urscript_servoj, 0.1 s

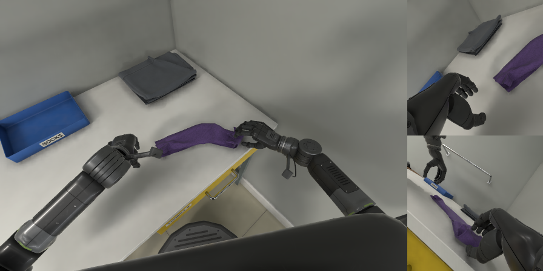R joints -6 37 -9 91 127 -42 -98, 415 -218 831, 45 55 -71, 45 54 71, 34, tips 15 22 124, 21 71 125, 4 72 125, -13 72 122, -28 74 110. L joints 16 35 -44 128 2 -88 58, 386 155 875, 9 1 -100, -99 -9 -9, 48, tips 15 -15 125, 21 -79 125, 4 -78 125, -13 -79 121, -27 -81 109. Torso joints 353. Base. Head -10 56. Camera 63 -13 1433, 54 -10 -83, -17 -99 0
servoj([-0.1123, 0.6535, -0.1625, 1.5880, 2.2197, -0.7267, -1.7168]) # right
rq_move(164) # right
set_thumb([0.015, 0.022, 0.124]) # right
set_index([0.021, 0.071, 0.125]) # right
set_middle([0.004, 0.072, 0.125]) # right
set_ring([-0.013, 0.072, 0.122]) # right
set_little([-0.028, 0.074, 0.110]) # right
servoj([0.2836, 0.6105, -0.7675, 2.2333, 0.0266, -1.5416, 1.0038]) # left
rq_move(127) # left
set_thumb([0.015, -0.015, 0.125]) # left
set_index([0.021, -0.079, 0.125]) # left
set_middle([0.004, -0.078, 0.125]) # left
set_ring([-0.013, -0.079, 0.121]) # left
set_little([-0.027, -0.081, 0.109]) # left
set_torso([0.353])
set_base([0.000, 0.000, 0.0000])
set_head([-0.1733, 0.9780])

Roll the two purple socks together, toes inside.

servoj([-0.1109, 0.6536, -0.1639, 1.5871, 2.2185, -0.7261, -1.7162]) # right
rq_move(178) # right
set_thumb([0.015, 0.026, 0.124]) # right
set_index([0.021, 0.069, 0.125]) # right
set_middle([0.004, 0.068, 0.125]) # right
set_ring([-0.013, 0.067, 0.122]) # right
set_little([-0.028, 0.071, 0.110]) # right
set_index([0.021, -0.078, 0.125]) # left
set_middle([0.004, -0.077, 0.125]) # left
set_base([0.000, 0.000, 0.0002])
